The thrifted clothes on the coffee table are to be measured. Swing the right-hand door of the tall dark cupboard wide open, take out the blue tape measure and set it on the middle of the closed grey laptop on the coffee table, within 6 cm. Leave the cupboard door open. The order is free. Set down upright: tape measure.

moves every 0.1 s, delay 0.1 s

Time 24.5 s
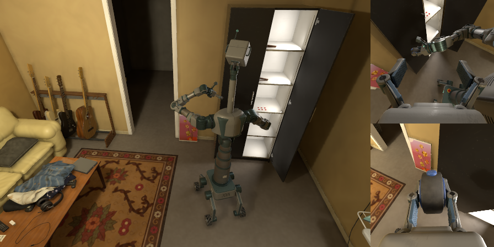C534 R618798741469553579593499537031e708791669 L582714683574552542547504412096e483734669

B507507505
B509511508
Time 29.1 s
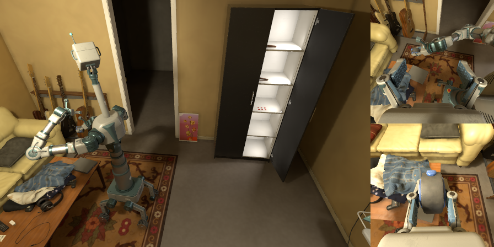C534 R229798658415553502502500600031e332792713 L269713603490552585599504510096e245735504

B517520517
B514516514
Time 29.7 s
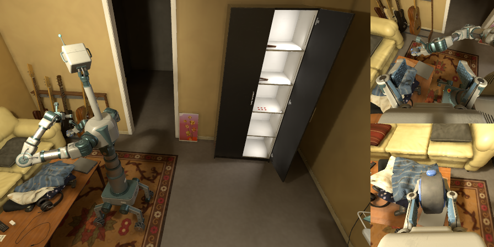C534 R215798642415553497496499600031e313792702 L258713589485552584599504515096e240735489

hold
hold
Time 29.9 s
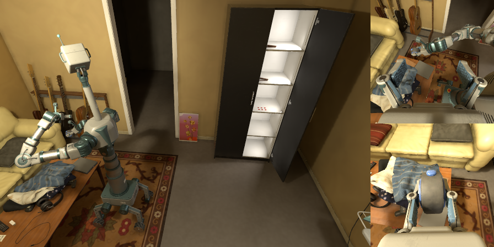C534 R214798641415553497496499600031e311792701 L257713589485552584599504515096e239735488

hold
hold
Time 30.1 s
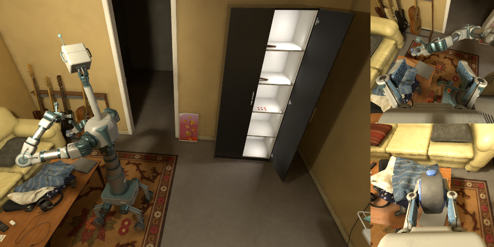C534 R215798642415553497496500600031e312791702 L258713590485552584599504515096e239735488

hold
hold
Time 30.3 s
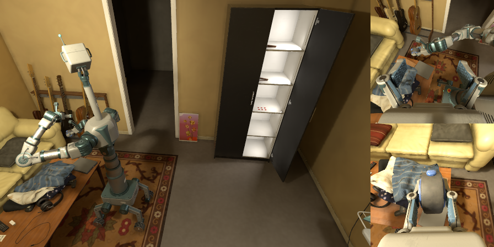C534 R214798642415553497496500600031e312792702 L258713590485552584599504515096e239735488

R502516499
R502533499
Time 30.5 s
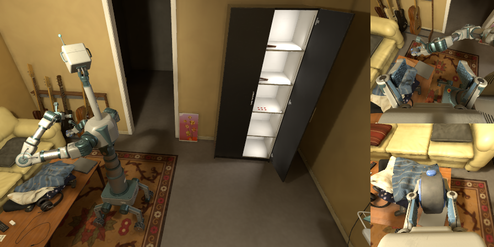C534 R214799642415552497496500600031e312792702 L258713590485552584599504515096e239735488

R502546499
R502553500
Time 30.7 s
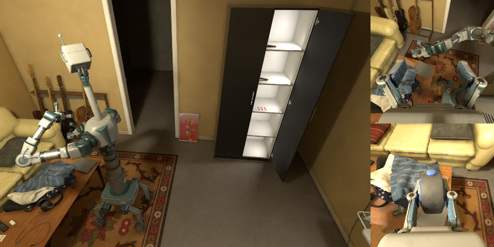C534 R214807642415553497496500600031e314793701 L258713590485552584599504515096e239735488

R502556500e517516488
R503556499e515517486
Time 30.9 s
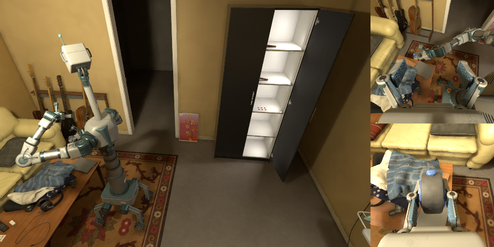C534 R215819643415553497496500600031e318796699 L258713590485552584599504515096e239735488

R503556499e512517485
R503557500e510517483
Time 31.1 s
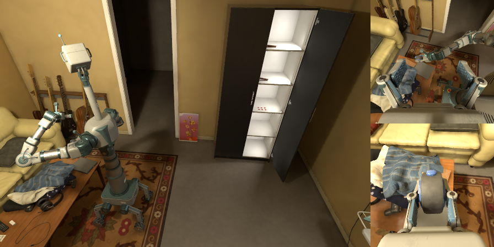C534 R215831642415552497496500600031e322800696 L258713590485552584599504515096e239735488

R502556500e509516481
R503556500e507516479
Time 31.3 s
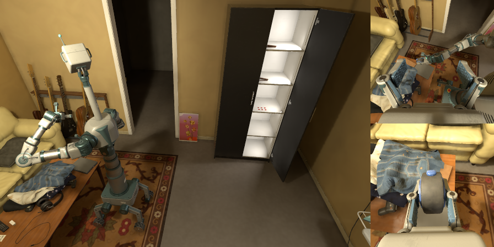C534 R215843643415552497496500600031e324804692 L258713590485552584599504515096e239735488

R503556499500500499500e505517477
R503557499
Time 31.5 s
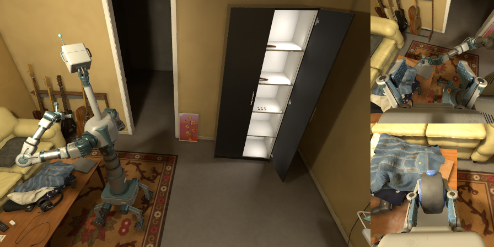C534 R215855643415552497496500600031e326807688 L258713590485552584599504515096e239735488

R501555500
R502552500
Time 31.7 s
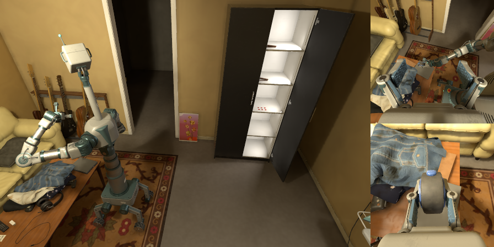C534 R216867643415553496496500600031e327811682 L258713590485552584599504515096e239735488

R502540500
R502527500
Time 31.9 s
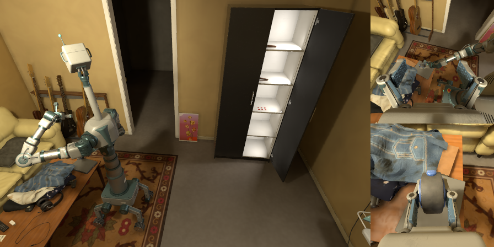C534 R216878643415553496496500600031e328815676 L258713590485552584599504515096e239735488

R501514500
hold
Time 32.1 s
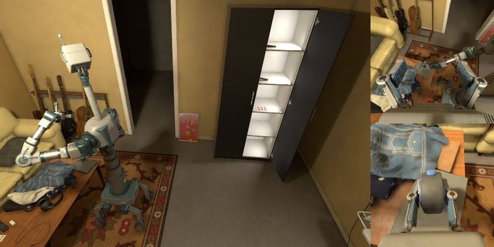C534 R216883643415553496496500600031e328817671 L258713590485552584599504515096e239735488

hold
R501500499
hold
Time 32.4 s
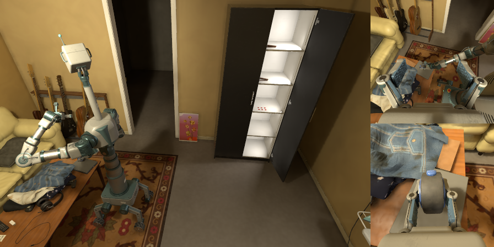C534 R216883643415553497496500600031e328818670 L258713590485552584599504515096e239735488

R501502500
R500511501
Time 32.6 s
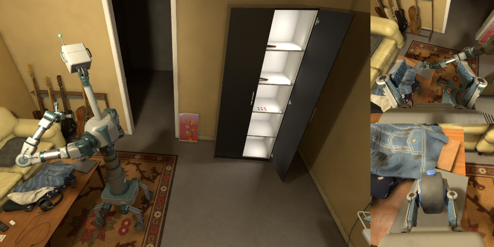C534 R216883643415553497496500600031e328818670 L258713590485552584599504515096e239735488

R499521500
R499526500
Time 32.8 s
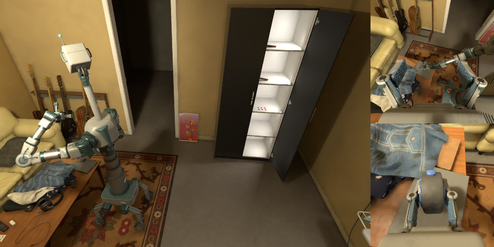C534 R216886643415553496496500600031e328818669 L258713590485552584599504515096e239735488

R501525500
R502520500
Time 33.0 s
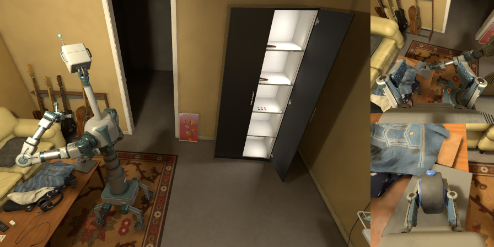C534 R215892643415553496496500600031e327820663 L258713590485552584599504515096e239735488

R501514500
R500511500
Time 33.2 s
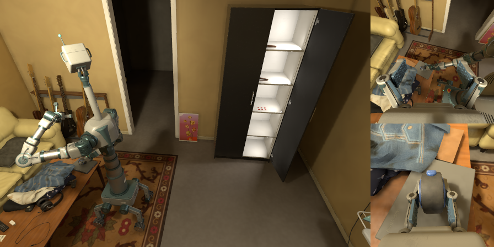C534 R216895643415553496496500600031e327822657 L258713590485552584599504515096e239735488

R501510499
R501507499
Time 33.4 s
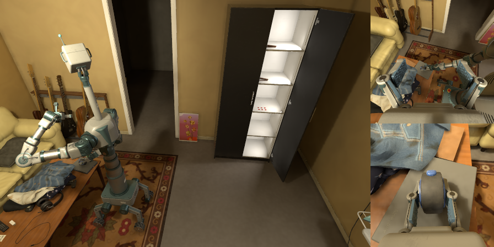C534 R215897643415553496496500600031e326823653 L258713590485552584599504515096e239735488

hold
hold
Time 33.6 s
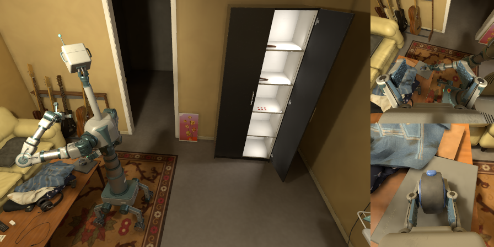C534 R215898643415553497496500600031e326823649 L258713590485552584599504515096e239735488

R501502500
hold
R501503500
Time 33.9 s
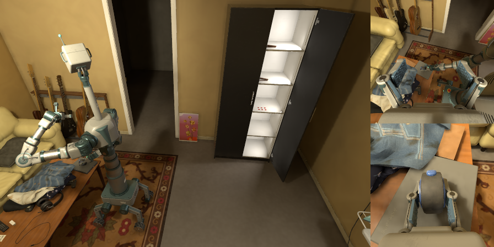C534 R215898643415553497496500600031e326823649 L258713590485552584599504515096e239735488

R501505500500500499539
hold
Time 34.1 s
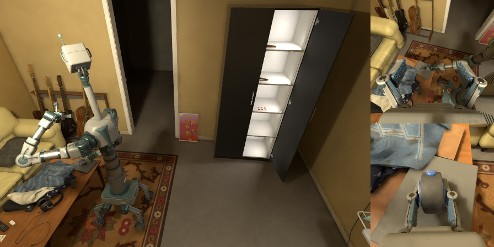C534 R215898643415553497496500600031e326823649 L258713590485552584599504515096e239735488

hold
hold
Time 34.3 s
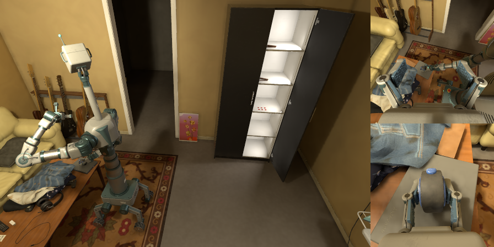C534 R216899643416553497496500600052e326823649 L258713590485552584599504515096e239735488

hold
hold
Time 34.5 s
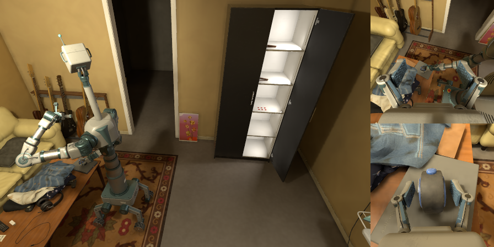C534 R216899643416553497496500600070e326823649 L258713590485552584599504515096e239735488

R501499500500500501500
R507490501
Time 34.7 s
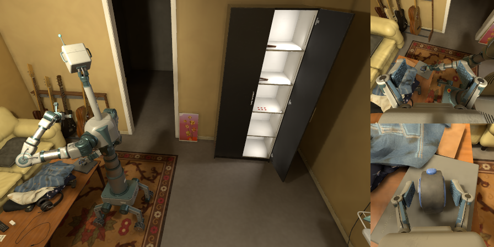C534 R216899643415553497496500600070e326823650 L258713590485552584599504515096e239735488

R515479501
R523470502e523486551
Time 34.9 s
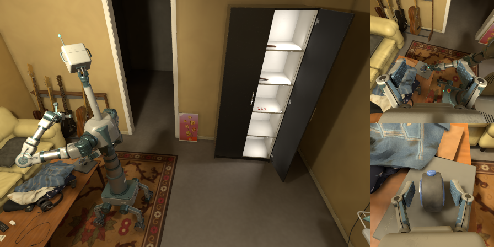C534 R217896644415553497496500600070e327823653 L258713590485552584599504515096e239735488

R526462501e526483547
R524457500e522481544
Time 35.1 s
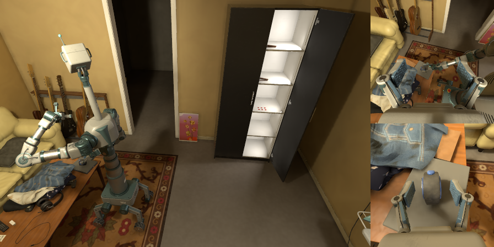C534 R223888644415553497496500600070e332820664 L258713590485552584599504515096e239735488

R520455500e517480540
R516455500e512480535
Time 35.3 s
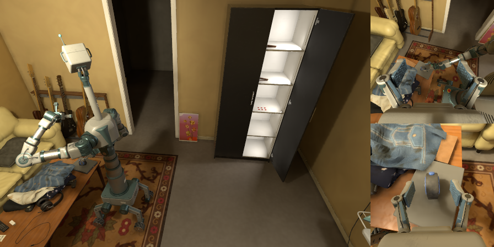C534 R227879644416553497496500600070e337816673 L258713590485552584599504515096e239735488

R513457500
R509467500
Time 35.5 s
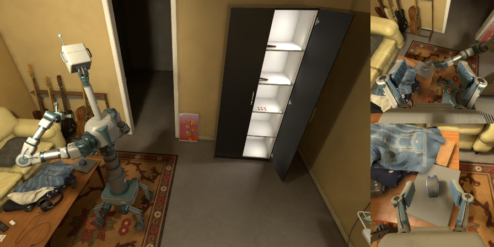C534 R231869644416554497496500600070e340812680 L258713590485552584599504515096e239735488

R506478500
R502489500
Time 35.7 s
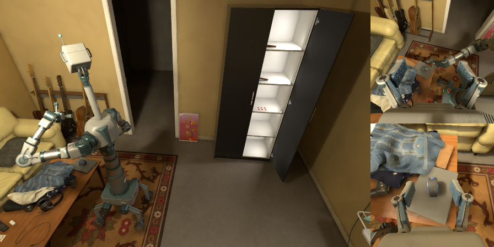C534 R233863644416554496496500600070e342808685 L258713590485552584599504515096e239735488

hold
R500500500
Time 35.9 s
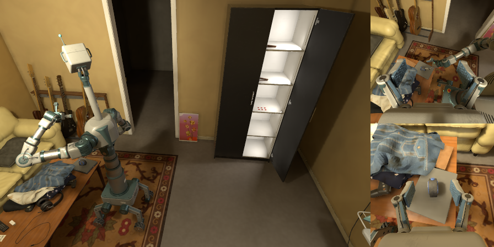C534 R233861644416554496496500600070e342807687 L258713590485552584599504515096e239735488

hold
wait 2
R500502499
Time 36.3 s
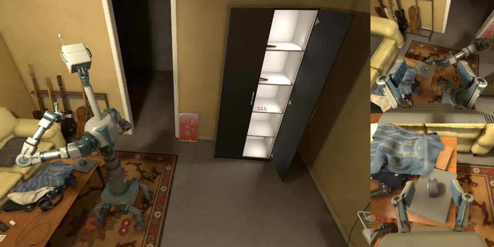C534 R233861644415553496496500600070e342807687 L258713590485552584599504515096e239735488

R500503499
hold
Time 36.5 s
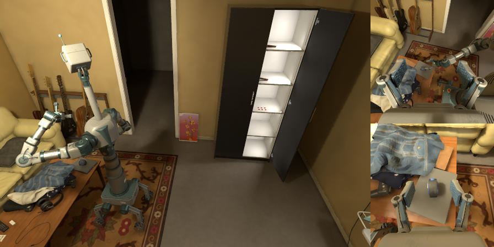C534 R233862644415553496496500600070e342807687 L258713590485552584599504515096e239735488

R500501500
hold
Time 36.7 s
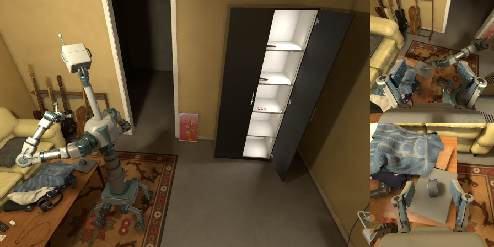C534 R233862644415553496496500600070e342808686 L258713590485552584599504515096e239735488

hold
hold
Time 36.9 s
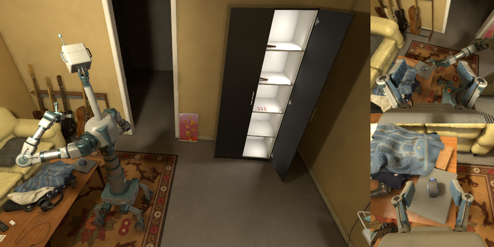C534 R233862644415553496496500600070e342808687 L258713590485552584599504515096e239735488

hold
hold
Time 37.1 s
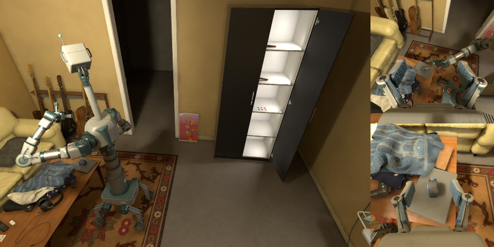C534 R233862644415553496496500600070e342808687 L258713590485552584599504515096e239735488

hold
hold
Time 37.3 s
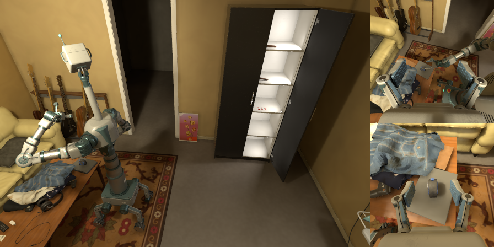C534 R233862644415553496496500600070e342808687 L258713590485552584599504515096e239735488

done
